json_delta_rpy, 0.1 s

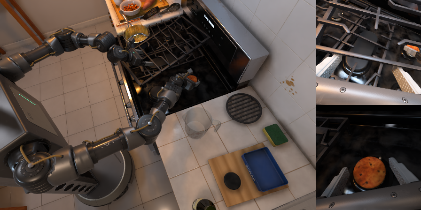R 863 -214 906, 81 9 -59, 11 -99 0, 88. L 735 36 1005, 78 -14 -62, -16 -99 3, 110. Base. Camera 340 -590 1767, 26 40 -88, 73 -67 -9

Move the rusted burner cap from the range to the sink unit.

{"right": {"position": {"x": -0.3, "y": -0.2, "z": -0.2}}}
